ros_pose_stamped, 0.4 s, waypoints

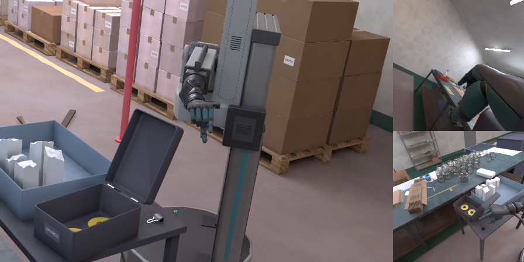R -24 711 322, -23 68 -70, -18 68 71, 34, tips 15 12 122, 15 84 123, 6 37 87, -8 31 78, -19 32 71. Camera -55 2393 963, 4 -93 -35, -99 -9 14
pose: {position: {x: -0.0238, y: 0.7114, z: 0.3218}, orientation: {x: 0.131, y: -0.913, z: -0.381, w: 0.071}}
gripper: {position: 0.0339}
thumb: {thumb_x: 0.0152, thumb_y: 0.0115, thumb_z: 0.1222}
index: {index_x: 0.0152, index_y: 0.0840, index_z: 0.1229}
middle: {middle_x: 0.0063, middle_y: 0.0368, middle_z: 0.0866}
ring: {ring_x: -0.0085, ring_y: 0.0312, ring_z: 0.0782}
little: {little_x: -0.0185, little_y: 0.0319, little_z: 0.0707}

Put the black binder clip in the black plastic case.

pose: {position: {x: -0.0253, y: 0.6993, z: 0.2495}, orientation: {x: 0.296, y: -0.917, z: -0.262, w: -0.046}}
gripper: {position: 0.0338}
thumb: {thumb_x: 0.0152, thumb_y: 0.0114, thumb_z: 0.1222}
index: {index_x: 0.0152, index_y: 0.0843, index_z: 0.1229}
middle: {middle_x: 0.0063, middle_y: 0.0370, middle_z: 0.0871}
ring: {ring_x: -0.0084, ring_y: 0.0314, ring_z: 0.0784}
little: {little_x: -0.0181, little_y: 0.0321, little_z: 0.0711}
